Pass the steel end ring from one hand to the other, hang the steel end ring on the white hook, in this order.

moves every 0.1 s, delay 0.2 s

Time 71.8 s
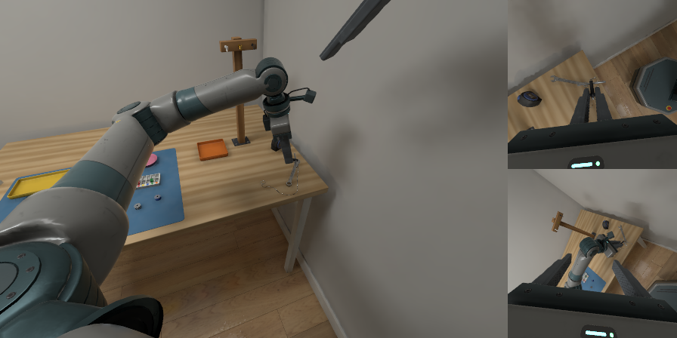C541 R520512351479573565551565444100e601472254 L526608385527596504495506400014e428567366

L485547548498508499500
L485545548498508499500
L485543544499508498500
L487537539499507499500
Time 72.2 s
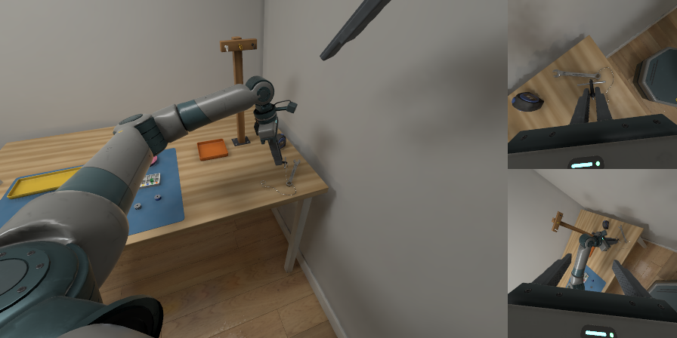C541 R520512351479573565551565444100e601472254 L521624402528596497485502401014e428574365

L491530527500505499500
L495522517
L498517507501501500500
L499513502
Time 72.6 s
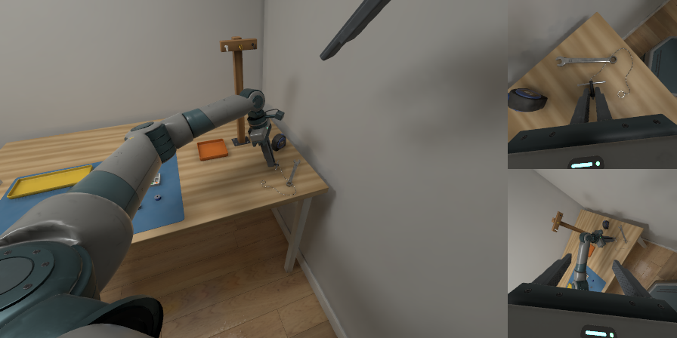C541 R520512351479573565551565444100e601472254 L517639416530595492476499403014e433580365

L499508500
L500503499
hold
hold
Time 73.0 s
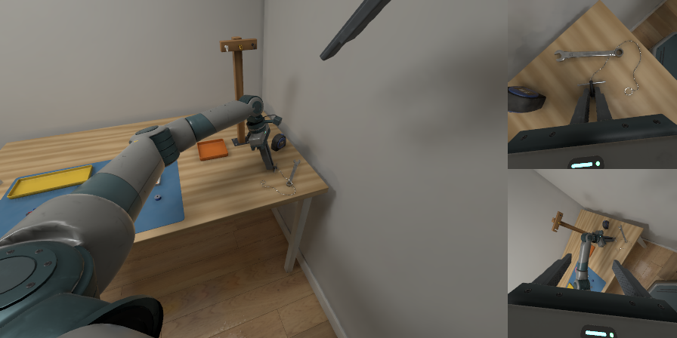C541 R520512351479573565551565444100e601472254 L516644418530595492476499403014e434581364

hold
L500499499500500500516
hold
hold
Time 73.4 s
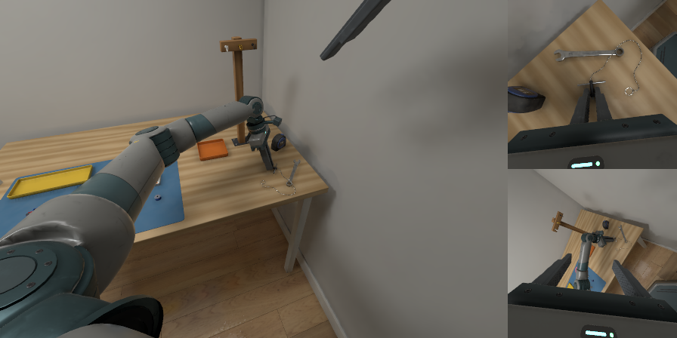C541 R520512351479573565551565444100e601472254 L516644418530595492476500403014e434582364

hold
L501495498
L501490499
L500482498500501500500
L499475497501504500500
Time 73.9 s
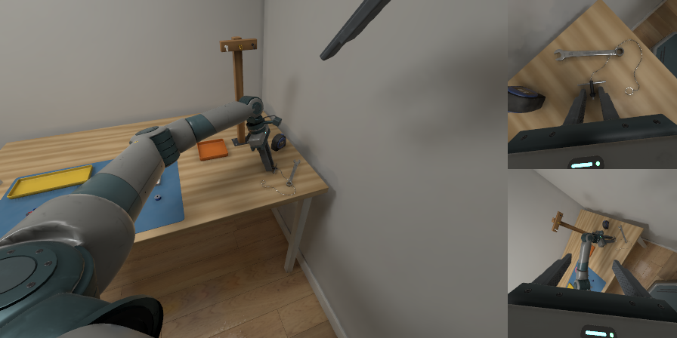C541 R520512351479573565551565444100e601472254 L516644418530595492476499403030e434581364

L498476493501509501500
L497484489502515502500
L496493485503520503500
L496498483503524503500
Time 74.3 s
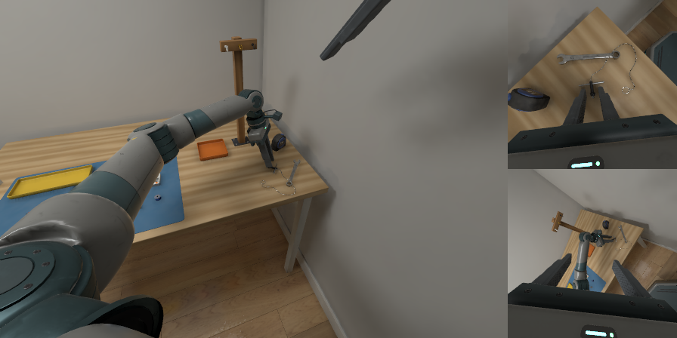C541 R520512351479573565551565444100e601472254 L516637417529595491470500405030e433578365

L495499483504525503500
L495499484503525502500
L495499484504524502500e500496501
L494499484503524503500
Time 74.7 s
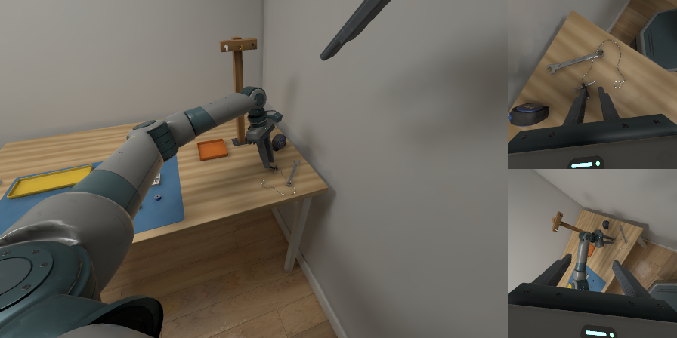C541 R520512351479573565551565444100e601472254 L514636412524596488449502414030e433578365

L494499483503524503500
L495498483503525503500
L495499484503525503500
L495500484504525502500
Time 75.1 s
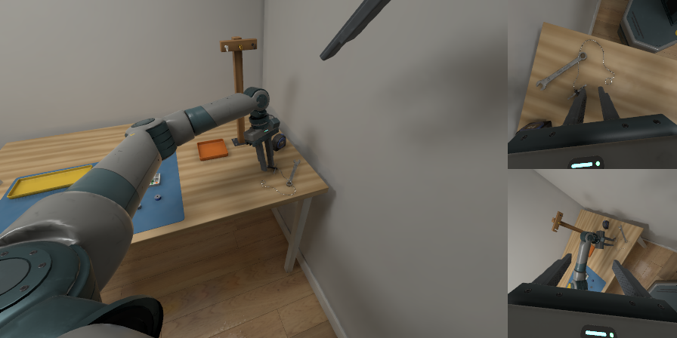C541 R520512351479573565551565444100e601472254 L512636407517598487427504432030e433576365

L495501484504524503500
L495503484504524503500
L495505485503524503500
L495507485503524503500
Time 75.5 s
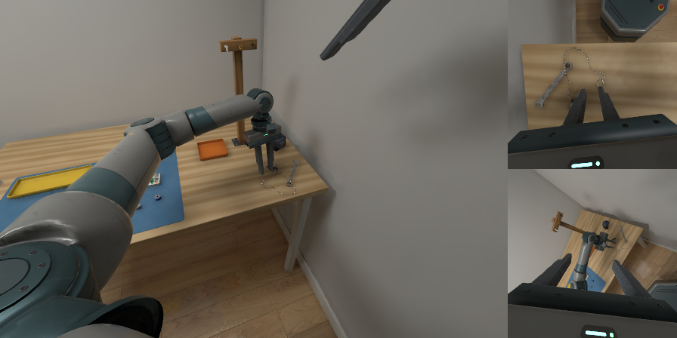C541 R520512351479573565551565444100e601472254 L510637402509599487409503459030e432576365

L495508486503523502500
L496508487503521502500
L496506489502517502500
L497504491501512502500
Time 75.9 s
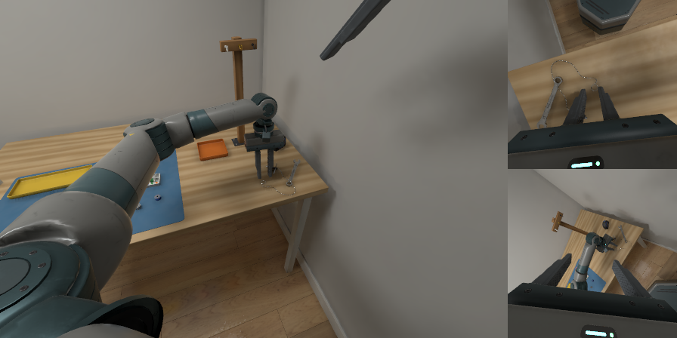C541 R520512351479573565551565444100e601472254 L509639398504599489402502483030e431577365

L498502494501507501500
hold
hold
hold
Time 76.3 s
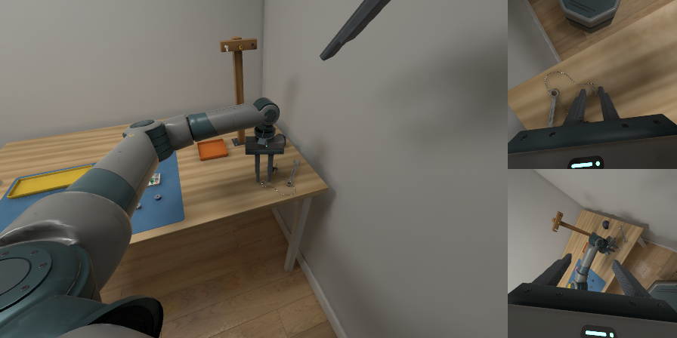C541 R520512351479573565551565444100e601472254 L508641395500600491400500499030e431577365

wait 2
L501502498500501500500
L501505497e502501500
L501507497e502501500
L501507497
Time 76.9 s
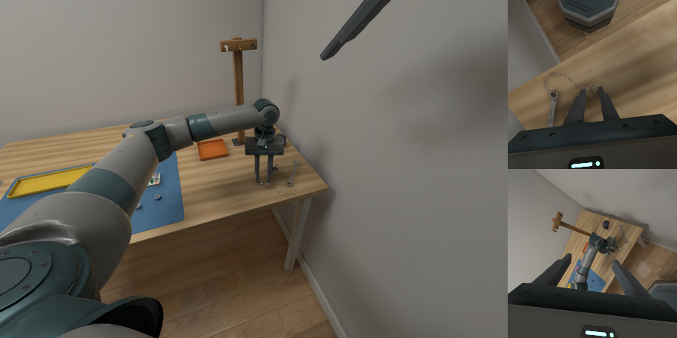C541 R520512351479573565551565444100e601472254 L508642395500600491400500500030e431577365

L500506498
L500506498
hold
L501501499
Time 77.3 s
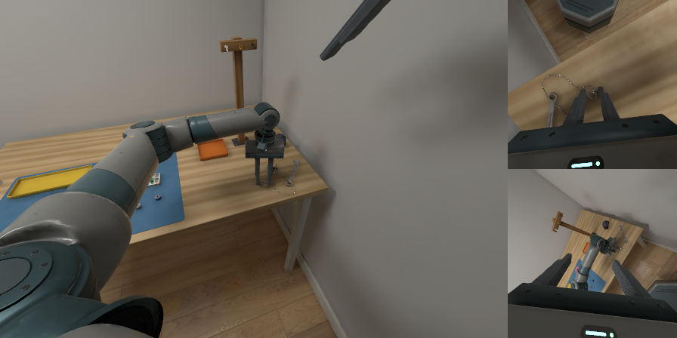C541 R520512351479573565551565444100e601472254 L508645394500600491400500501030e431578365

hold
L501501499500500500496
hold
L500501499501500500496
hold
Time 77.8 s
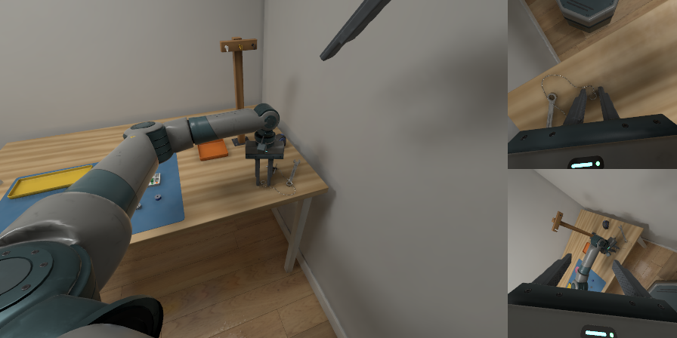C541 R520512351479573565551565444100e601472254 L508645394500600491400500501026e431578365

L500501499500500500496
hold
L500501499500500500496
L500501499500500500500
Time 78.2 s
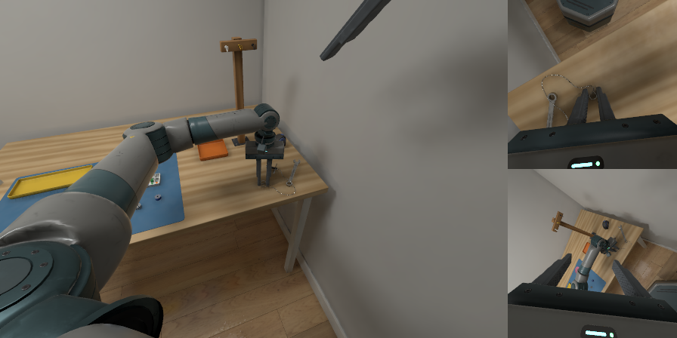C541 R520512351479573565551565444100e601472254 L508645395500600492400500501020e430578365

hold
hold
L500494499500500500491
L501485499500500500491
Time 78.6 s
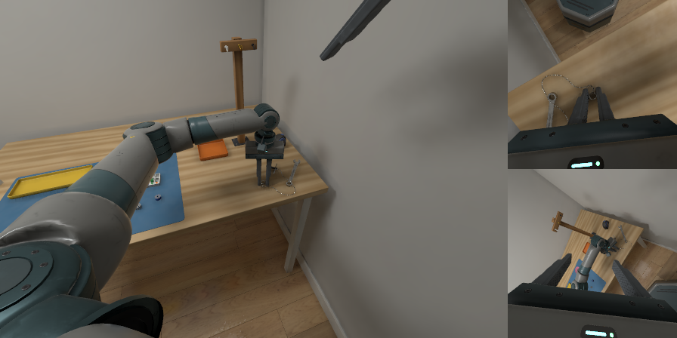C541 R520512351479573565551565444100e601472254 L508645395500600491400500501019e430578365

L503469502501499500491
L505455504502498500500
L508444509504497501500
L512439513505497501500
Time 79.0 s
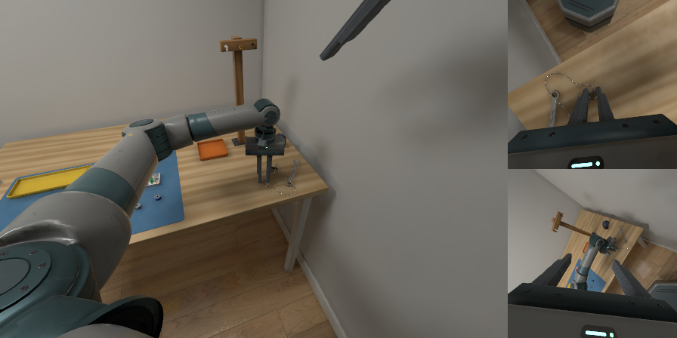C541 R520512351479573565551565444100e601472254 L508640395500600492400500500018e431577365

L515436516505496501500
L516436517505496501500e525465507
L515435518506496501500e524457506
Re501501503 L515435518506496501500e524451504
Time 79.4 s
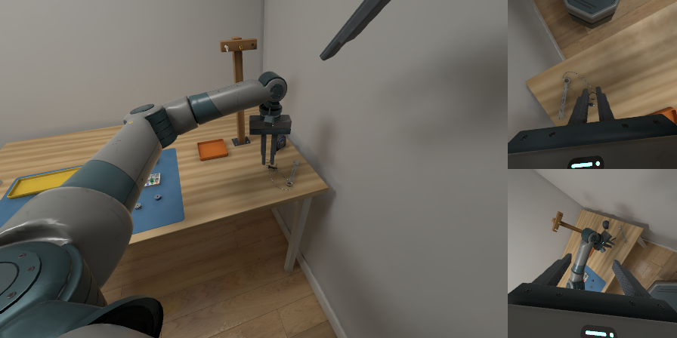C541 R520512351479573565551565444100e601472254 L512620400500600497400500496018e435568367

L515435518506496501500e525446502
L515435518506496501500e525446499
L515435518507496501500e527448497
L515434517507496501500e528448494
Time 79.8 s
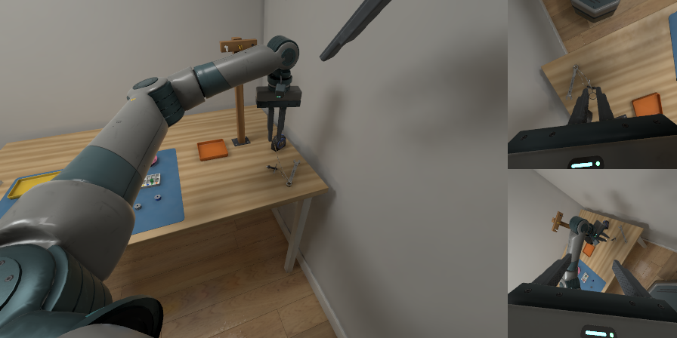C541 R520512351479573565551565444100e601472254 L518596407498600504400499491018e444547369

L513435515507495501500e527452492
L510435512506496501500e527451490
L506435508506496501500e521451487
L500435505506496501500e515451485
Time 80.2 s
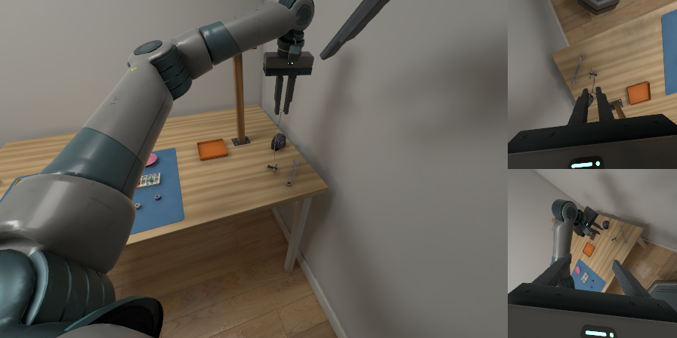C541 R520512351479573565551565444100e601472254 L522577412497599510401498486018e450535367

L490435507507495501500e509453484
L480435512506495501500e504459483
L469438518506496501500
L461444523506496500500
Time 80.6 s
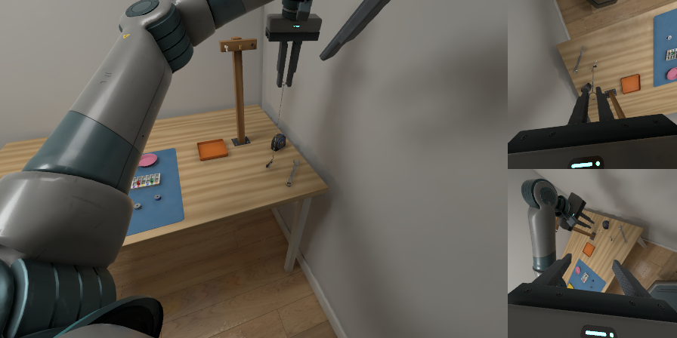C541 R520512351479573565551565444100e601472254 L520553416495598517402498481018e455514361

L456457526506496501500
L454470528507496501500
L454483527506496502500
L455492527506496501500e481499500
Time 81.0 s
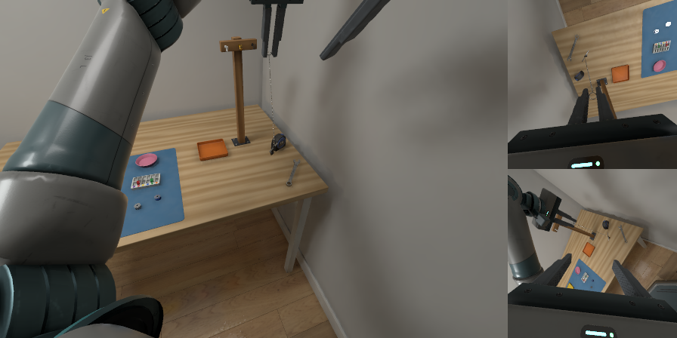C541 R520512351479573565551565444100e601472254 L506537425494597523403499476018e452507358

L455497527505496501500e481501500
L455499527504497501500
L457499525503498501500
L461499522
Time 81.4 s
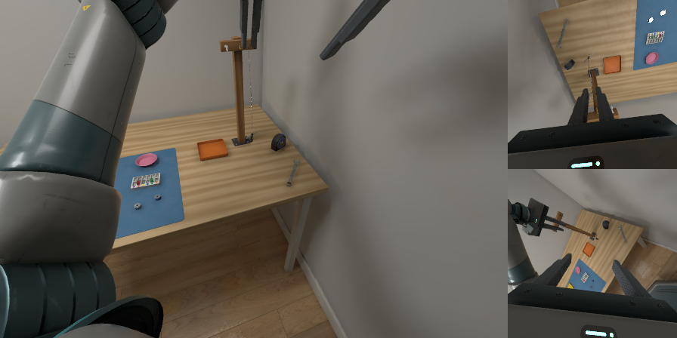C541 R520512351479573565551565444100e601472254 L493536433492596528404500472018e446507358

L471499516
L480498510
L491498504
hold
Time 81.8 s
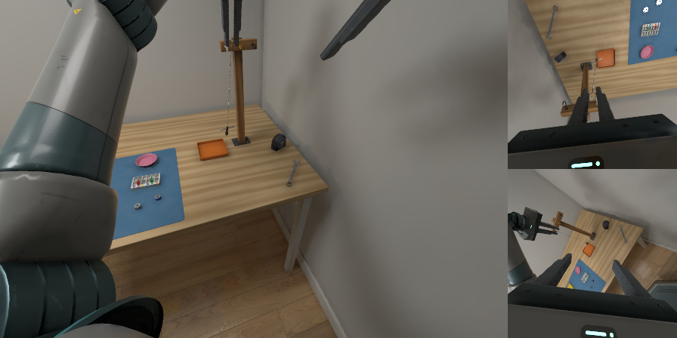C541 R520512351479573565551565444100e601472254 L481536441491595529404500471018e442508358

hold
L500499498
hold
hold
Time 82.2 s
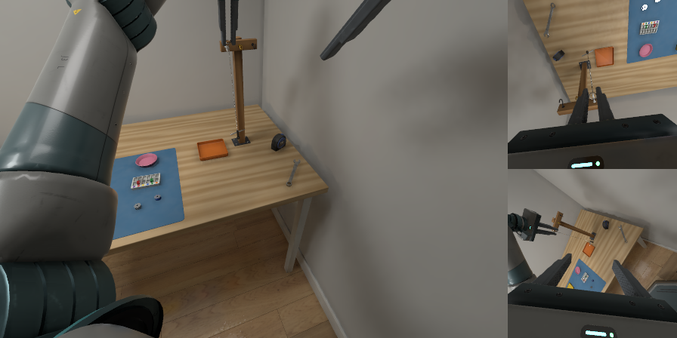C541 R520512351479573565551565444100e601472254 L479536442491595529404500471018e441508358

hold
hold
hold
hold
